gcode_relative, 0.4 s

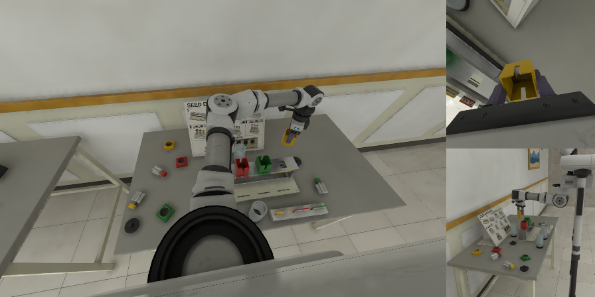R 686 -408 167, 1 0 -100, 84 -54 1, 52. Base. Head -8 52. Camera 244 -11 709, 61 -9 -79, -15 -99 0

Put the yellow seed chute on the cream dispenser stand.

G91 G1 X-52.7 Y37.1 Z31.5 A-0.1 B0.3 C-26.3 S43.6
